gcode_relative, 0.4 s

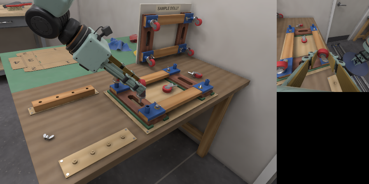R 782 64 978, -30 -69 -66, -92 40 0, 48. Base. Camera 358 417 1297, 64 -55 -54, -62 -78 7

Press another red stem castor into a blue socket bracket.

G91 G1 X-16.3 Y-14.1 Z-9.6 A-3.5 B1.2 C0.7 S38.0
